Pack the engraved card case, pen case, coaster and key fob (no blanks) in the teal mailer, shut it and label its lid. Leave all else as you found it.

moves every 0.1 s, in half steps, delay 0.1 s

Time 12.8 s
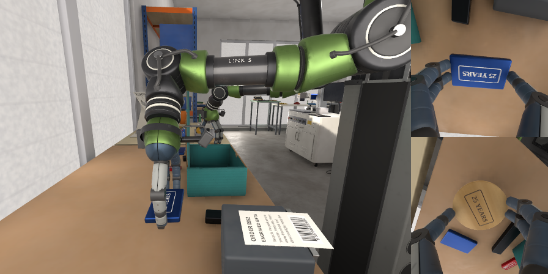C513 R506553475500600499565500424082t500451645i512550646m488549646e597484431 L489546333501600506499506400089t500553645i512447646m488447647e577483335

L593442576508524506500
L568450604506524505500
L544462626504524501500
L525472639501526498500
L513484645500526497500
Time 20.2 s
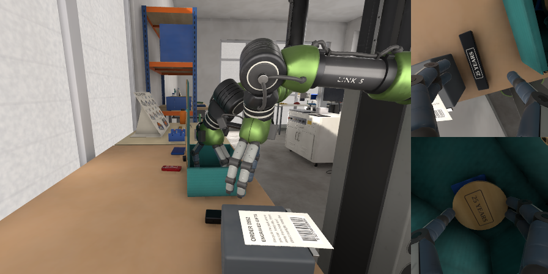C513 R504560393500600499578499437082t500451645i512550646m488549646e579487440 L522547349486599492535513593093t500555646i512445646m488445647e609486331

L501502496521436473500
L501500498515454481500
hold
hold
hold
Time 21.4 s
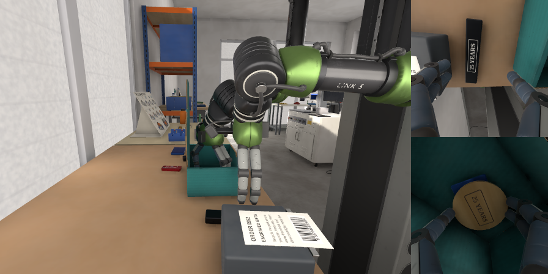C513 R503560394500600499578499437082t500451645i512550646m488549646e579487440 L522547349500600500506500600093t500555646i512445646m488445647e607487332

hold
R502500501t500509500i500492500m500492500 L498530503t500497499i500504500m500504500
Rt500503500i500497500m500497500 L493558502t500498500i500503500m500502500
Rt500499500i500501500m500501500 L490576503t500494500i500506500m500505500
R502494501t500498500i500502500m500502500 L490574503t500498500i500502500m500501500
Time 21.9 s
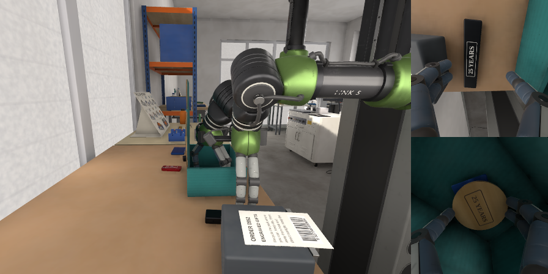C513 R503560394500600499578499437084t500450645i512551646m488550646e579487440 L521555349500600500506500600088t500553646i512448646m488448647e605487332

R503466500t500497500i500504500m500504500 L495560503t500494500i500505500m500505500
R503432500t500496500i500504500m500504500 L499542502t500501500i500499500m500499500
R503396500t500493500i500505500m500506500 L502524501m500499500
R503384500m500504500
R503410500
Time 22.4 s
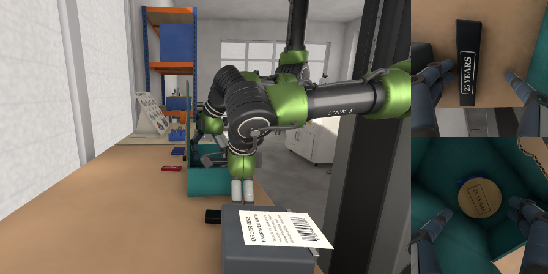C513 R503548394500600499578499437094t500444645i512556646m488555647e580486441 L520563349500600500507500600085t500551646i512450646m488449647e602487332

hold
hold
R500496500
hold
hold
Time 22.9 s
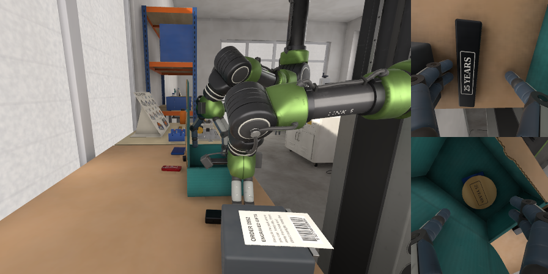C513 R504540393500600499578499437098t500442645i512557646m488557647e581486441 L520564349500600500506500600086t500552646i512449646m488449647e602487332

R497492546496526502500t500509500i500491500m500491500 L504500501t500496500i500506500m500505500
R494488589493550502500t500503500i500498500m500498500 L506502499
R493486619489570501500t500507501i500495501m500495501 Lt500496500
R495488623487574500500t500505500i500494500m500495500 Lt500495500i500506500m500505500
R497490617486576502500i500495500m500495500 L504502501i500505500m500506500
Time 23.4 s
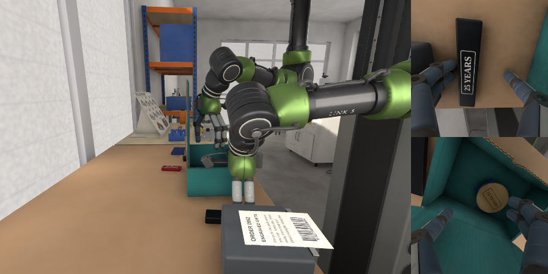C513 R502538410499600493553495415085t500449646i512551647m488551647e586486444 L520564349500600500506500600078t500548646i512455646m488452646e602487332

R500492610486576502500t500504500i500496500 Lt500495500i500506500
R501494602486576502500t500501500i500499500m500500499 Lt500495500i500505500m500505500
R504498595486576502500t500505500i500496500m500496500 Lt500495500i500505500m500505500
R504502589485576503500t500502500i500497500m500497500 Lt500495500i500505500m500505500
R504504582485574503500t500504500i500497500m500497500 Lt500495500i500505500m500505500
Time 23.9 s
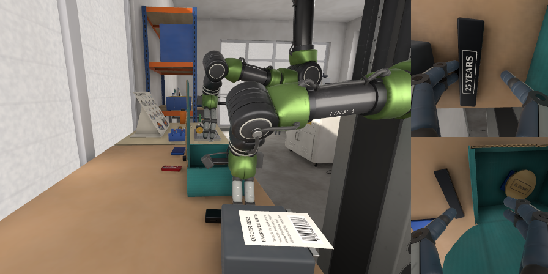C513 R502537431491598484501484401074t500454645i512546647m488546646e591486442 L520564349500600500506500600067t500543645i512461646m488459646e603487332

R501508577482574504500t500501500i500499500 Lt500495500i500505500m500505500
R498508570482574504500t500499500m500499500 Lt500495500i500505500m500505500
R494510566481574505500t500499500 Lt500495500i500505500m500505500
R490512561481574505500 Lt500495500i500505500m500505500
R487514559479574504500 Lt500495500i500505500m500505500
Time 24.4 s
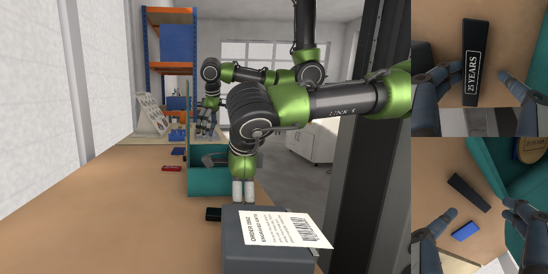C513 R501539446477595478451470418073t500454646i512545647m488545646e590486438 L520563349500600500506500600056t500538645i512466646m488465646e603487332

R482516555478574506500 Lt500495500i500505500m500505500
R476518553478572506500 Lt500495500i500505500m500505500
R472518549478572506500 Lt500495500i500505500m500505500
R464518546476572504500 Lt500495500i500505500m500505500
R459518542476572504500 Lt500495500i500505500m500505500
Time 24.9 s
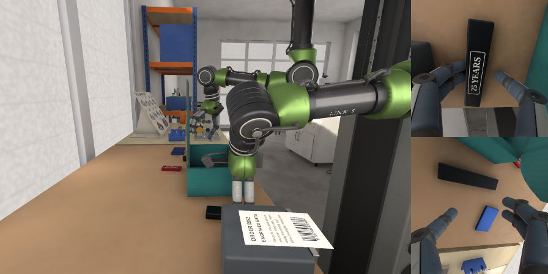C513 R495543457462590479419457461073t500454646i512545647m488545646e584486437 L520563349500600500506500600045t500533645i512471646m488471646e603487332

R453518537476572501500 Lt500495500i500505500m500504500
R448520533474572500500 Lt500495500i500504500m500504500
R441518527474572497500 L503500500t500495500i500505500m500504500
R434518519474572497500 L503496500t500495500m500504500
R428516507475572493500 L504492498t500495500i500505500m500504500
